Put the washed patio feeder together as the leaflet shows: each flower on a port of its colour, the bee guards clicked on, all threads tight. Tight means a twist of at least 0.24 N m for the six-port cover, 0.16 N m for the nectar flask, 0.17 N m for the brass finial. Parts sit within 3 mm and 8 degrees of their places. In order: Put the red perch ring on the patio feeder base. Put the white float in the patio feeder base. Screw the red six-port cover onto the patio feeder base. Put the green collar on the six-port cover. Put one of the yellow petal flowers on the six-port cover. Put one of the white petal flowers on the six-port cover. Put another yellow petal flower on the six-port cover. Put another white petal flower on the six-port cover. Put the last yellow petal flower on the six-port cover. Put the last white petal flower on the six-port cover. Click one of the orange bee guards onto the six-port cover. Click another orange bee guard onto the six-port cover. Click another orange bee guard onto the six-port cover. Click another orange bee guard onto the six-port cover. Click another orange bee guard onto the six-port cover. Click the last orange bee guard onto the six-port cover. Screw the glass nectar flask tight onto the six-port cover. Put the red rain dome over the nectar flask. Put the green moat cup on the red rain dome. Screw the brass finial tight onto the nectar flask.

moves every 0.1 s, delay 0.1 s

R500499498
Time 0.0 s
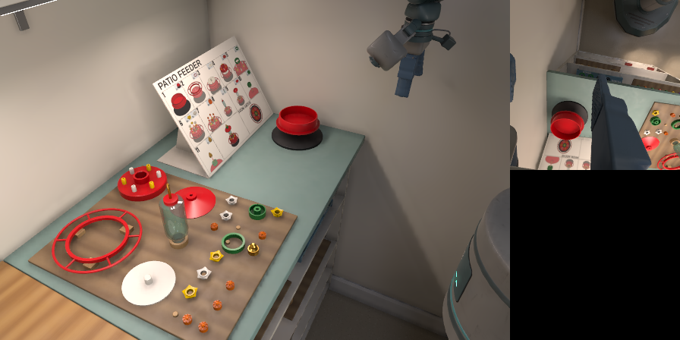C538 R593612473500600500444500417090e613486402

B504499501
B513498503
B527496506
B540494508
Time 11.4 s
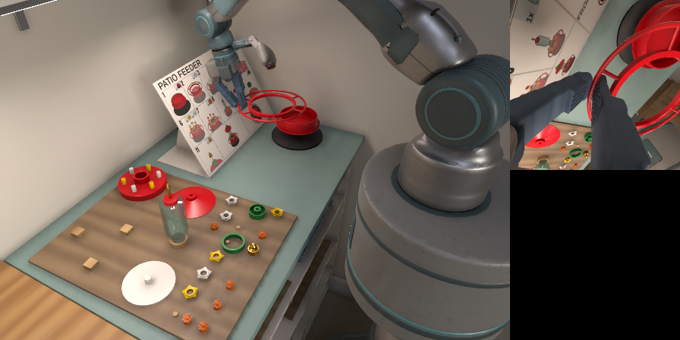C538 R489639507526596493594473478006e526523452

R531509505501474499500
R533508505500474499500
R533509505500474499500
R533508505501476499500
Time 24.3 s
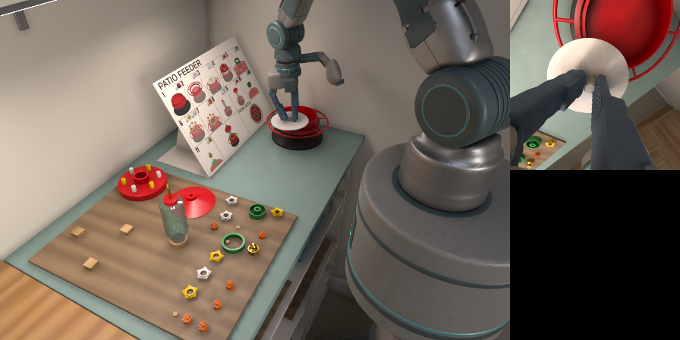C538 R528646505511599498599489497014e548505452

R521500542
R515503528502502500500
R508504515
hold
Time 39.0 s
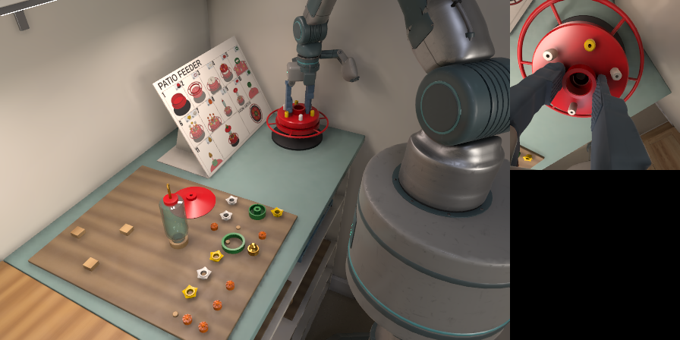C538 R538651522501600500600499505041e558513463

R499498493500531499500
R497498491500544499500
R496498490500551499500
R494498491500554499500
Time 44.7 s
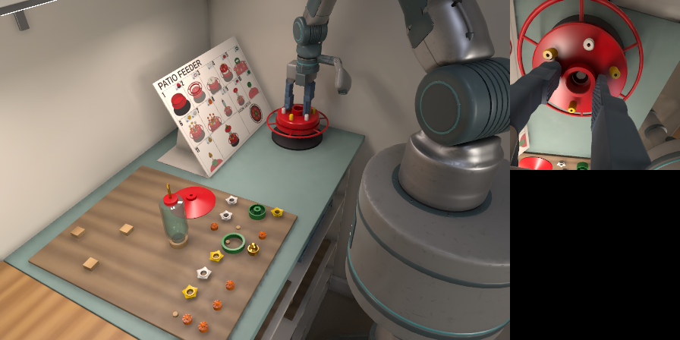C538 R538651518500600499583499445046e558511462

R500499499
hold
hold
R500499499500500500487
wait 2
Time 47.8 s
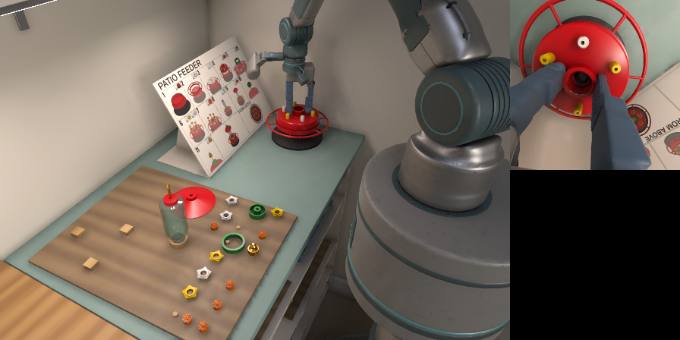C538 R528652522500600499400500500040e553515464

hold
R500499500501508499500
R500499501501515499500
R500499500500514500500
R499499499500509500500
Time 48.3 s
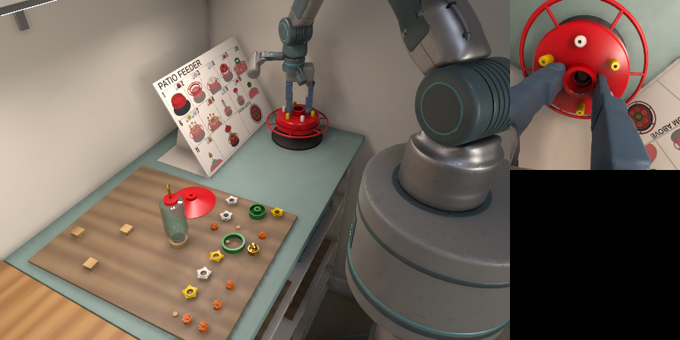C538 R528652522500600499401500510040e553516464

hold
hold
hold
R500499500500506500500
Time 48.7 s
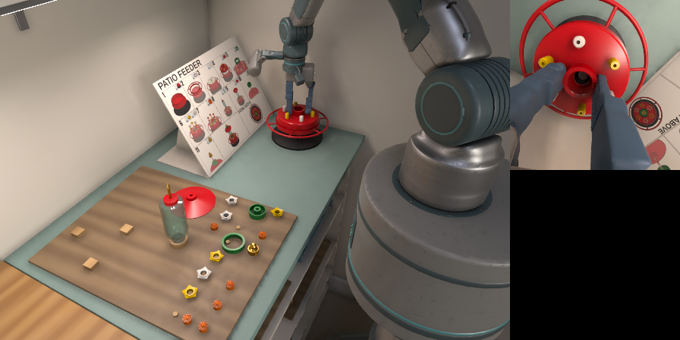C538 R528652523500600499401500517040e553516464

R501499501500509500500
R501499501500509500500
R501499500500507500500
hold
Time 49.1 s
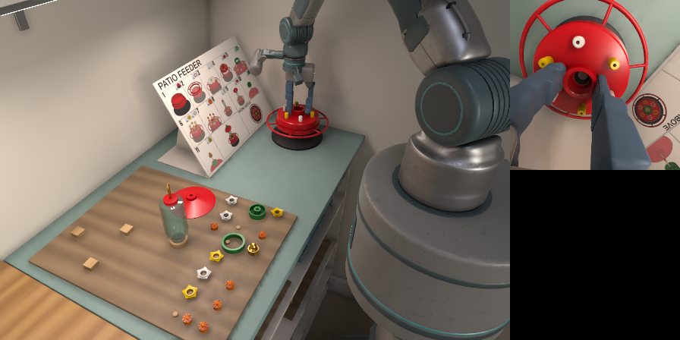C538 R529652523500600499403500524040e553516464

hold
R500499500501503500510
R500499500501503500505
hold
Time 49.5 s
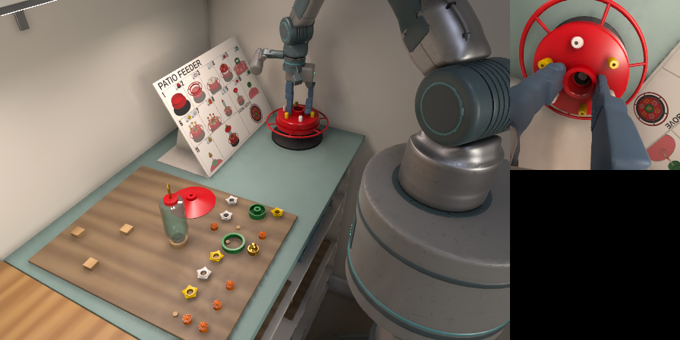C538 R529652523500600499404500526040e553516464

hold
hold
R501494498
R499489498
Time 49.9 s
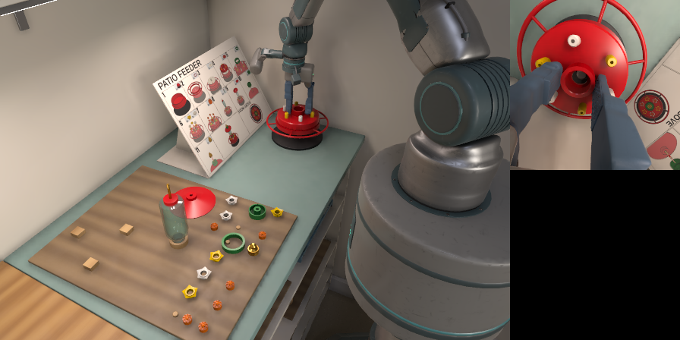C538 R528652524499600500404500529044e553516464

R499484498
R500483498
R500489498
R500495499
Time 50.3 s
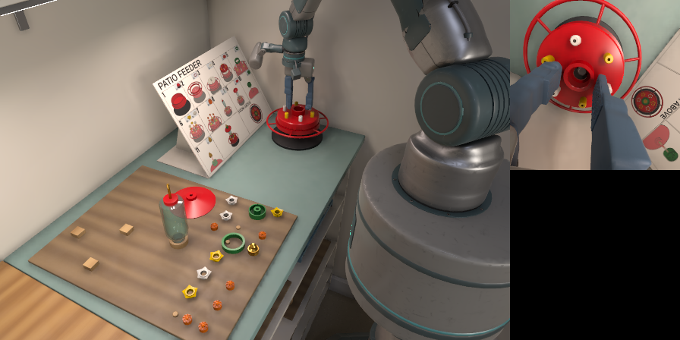C538 R528647523499600500404499529045e554513462

hold
hold
R499494491500496500518
R496489481500492500500
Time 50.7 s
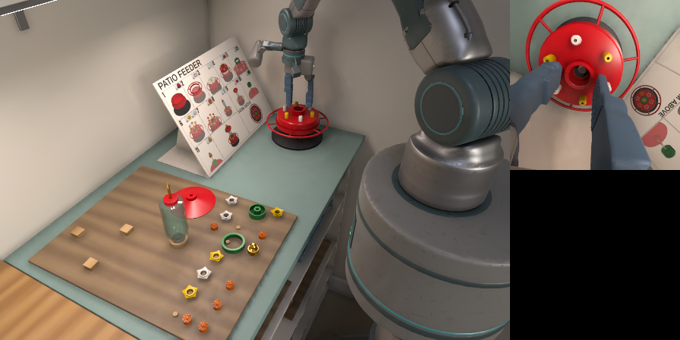C538 R528646523500600499404500529045e554513462

R490488467500485500500
R485490456500479500500
R482490446500475500500
R481489441500473501500
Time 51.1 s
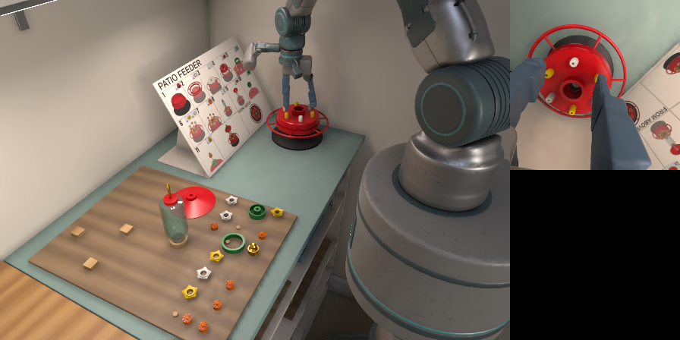C538 R524642512500600500400500509063e552506455

R481489439499472501500
R480489439499471500500
R480489439499471500500
R480489439499471501500
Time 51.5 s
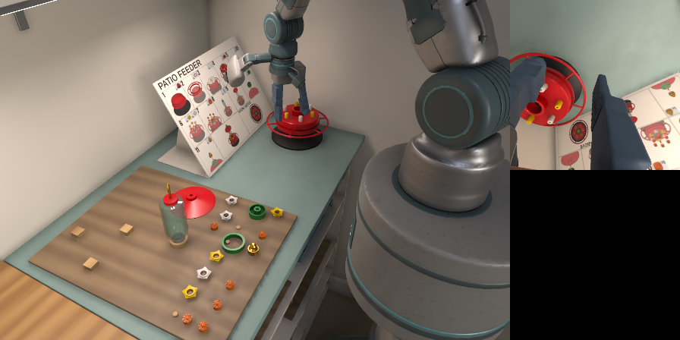C538 R516638487500600500405500469063e547496441

R480489439498471501500
R480489439498471501500
R480489439498471500500
R480489439499472500500
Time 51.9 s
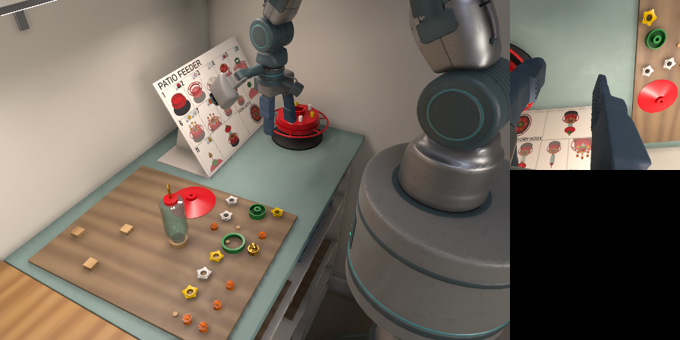C538 R507634462499600499427499432063e544489426

R479489439499472501500
R479490439498471501500
R480490439498471500500
R480489439498471500500
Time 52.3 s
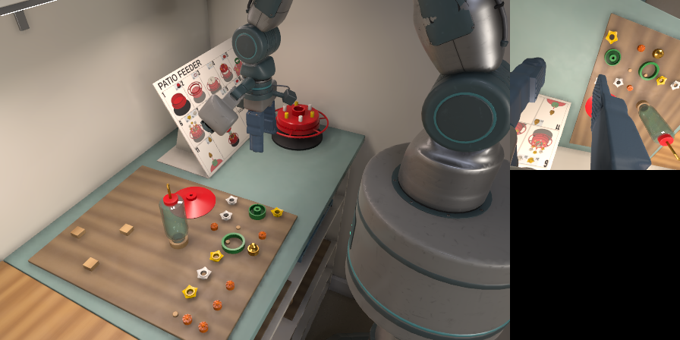C538 R498630436499600499461499408063e542484411

R479489440498471501500
R480490441498472501500
R482491446498474500500
R484492453498478500500
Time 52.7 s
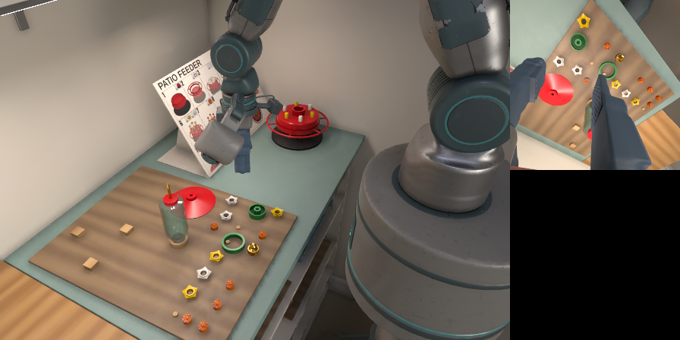C538 R490626411500600498502498400063e541482398

R488496467498484500500
R493500480498491500500
R497501491499496500500
hold
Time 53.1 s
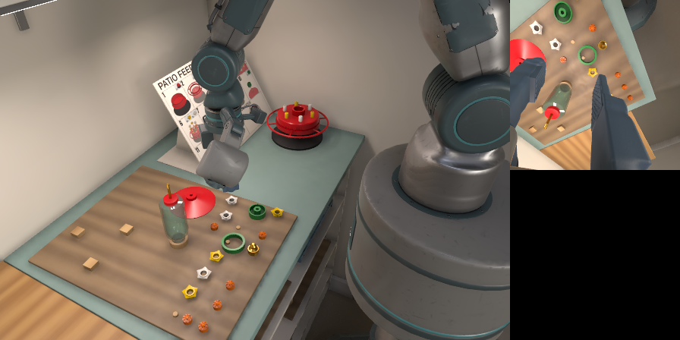C538 R485625396501600497526497404063e539482391

R501499500
hold
hold
hold
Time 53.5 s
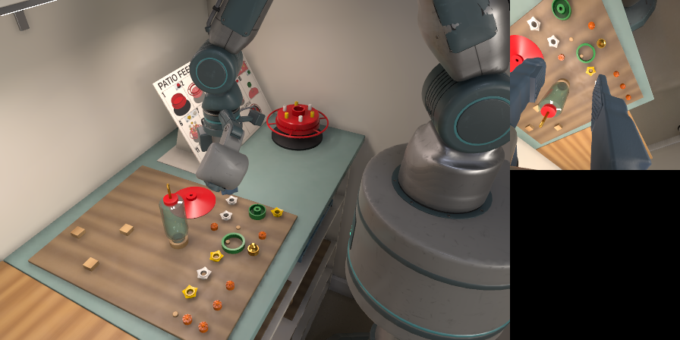C538 R485625395501600497527497404063e538482391

R502499501
R502499502
hold
hold
hold
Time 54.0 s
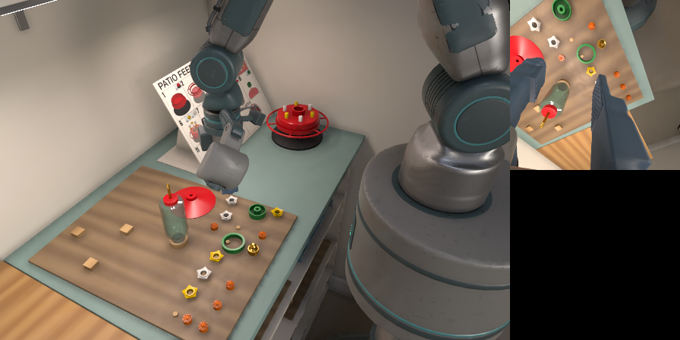C538 R485625396501600497527497404063e538482391

R501500500
R501505500e499506501
R501511500e500513501
R502518500e500520501
R502522500e498523501
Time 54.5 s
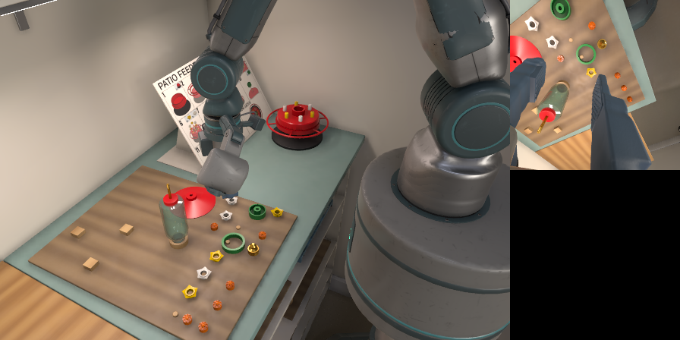C538 R485629396501600497527497404063e538485391

R502527500e494525501
R501525500e495524501
R501521500e498522501
R501517500e501520501
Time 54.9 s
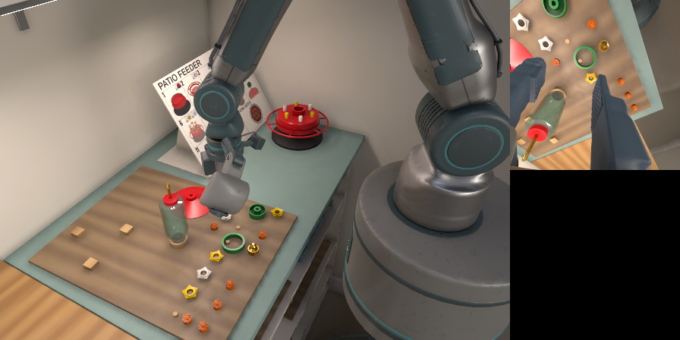C538 R485640396501600497527497404063e537495391

R502518500e500521501
R501520501e499522501
R501520501e499522501
R501519500e500521501
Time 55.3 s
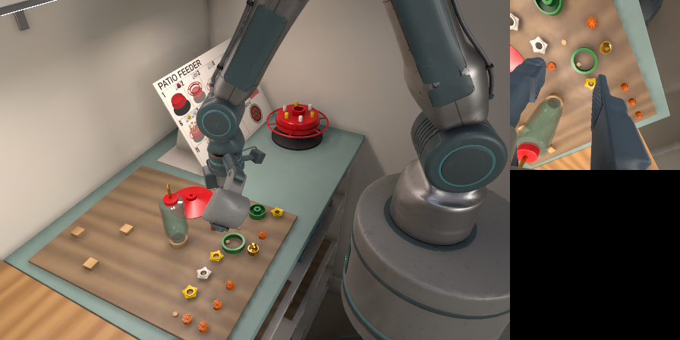C538 R485648396501600497527497404063e537504391

R502520500e499521501
R502519500e499521501
R501519500e499521501
R501519500e500521501
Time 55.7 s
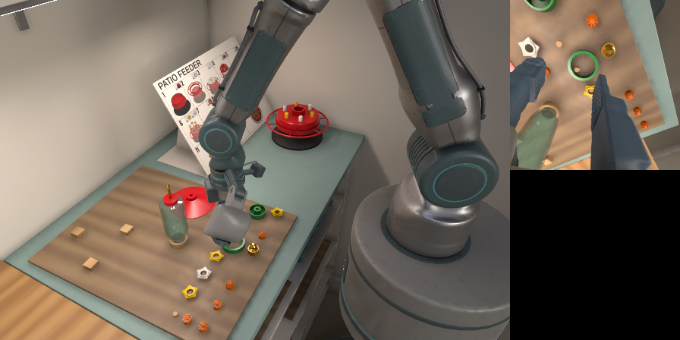C538 R485657396501600497527497404063e537512391

R501518500e501521501
R501513500e505519500
R501507500e504512500
hold
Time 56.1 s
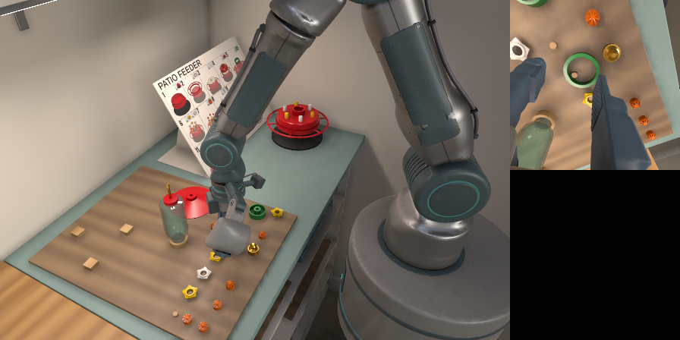C538 R485664396501600497527497404063e538521391

hold
hold
hold
hold
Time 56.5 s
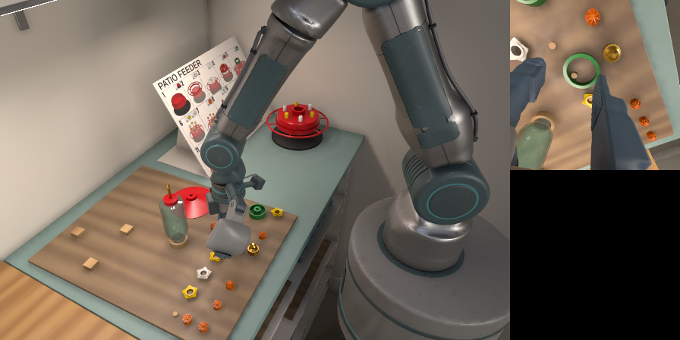C538 R485664396501600497527497404063e539522391

R504504498
R506508496
R506512495
R504513496499500501500
R502511499
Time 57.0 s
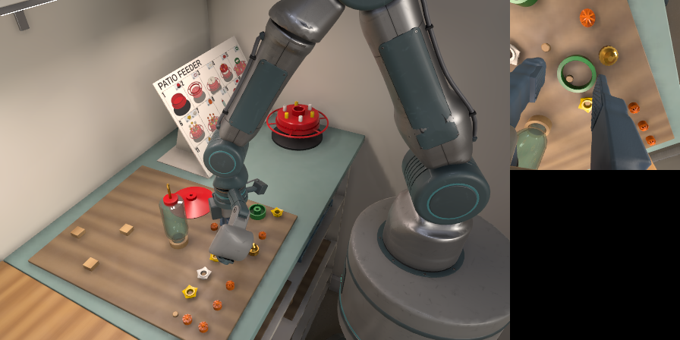C538 R486667394501600497527497404063e537523391

R501506502
R501502502
R501500501
hold
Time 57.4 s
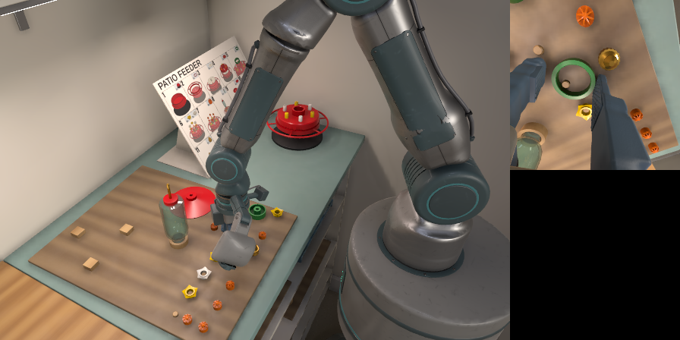C538 R486671394501600496527496404063e534524392

hold
R501499501500500500486
hold
R501499500
hold
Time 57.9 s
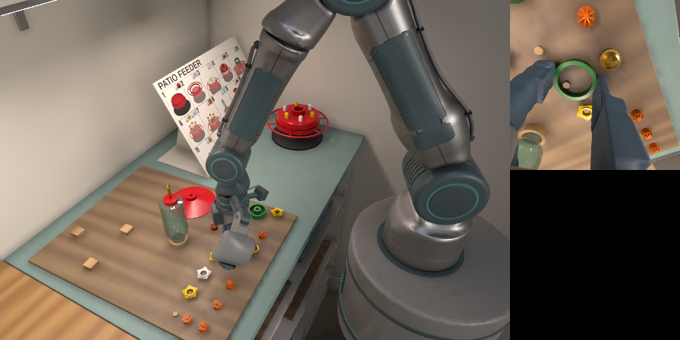C538 R486671395501600496527496404053e534524392

R501493500
R501484500500500500495
R505475508500499500500
R511469522500497500500
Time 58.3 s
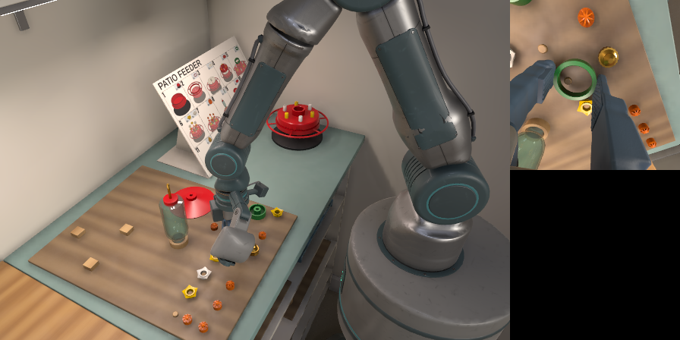C538 R486667395501600496527496404053e536523391

R517469538500496500500
R522474549500495500500
R525479556500494499500
R526480558501493499500
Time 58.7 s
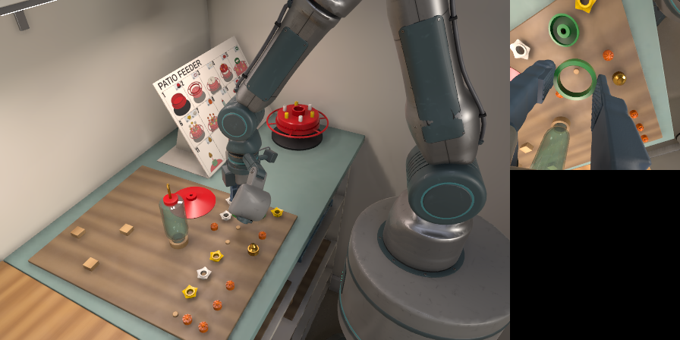C538 R493656411500600495534495406052e549517396

R526481559501493499500
R526483559501494499500
R526486559501495499500
R526488560501496499500
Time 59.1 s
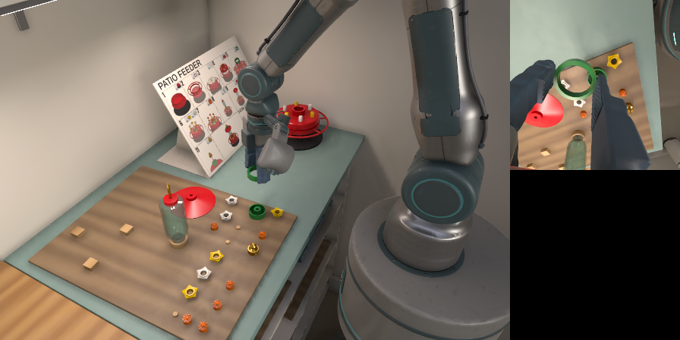C538 R504648436501600495542495410052e558515402

R526490560501496500500
R527492561501496500500
R527494561501497499500
R526496561501498499500
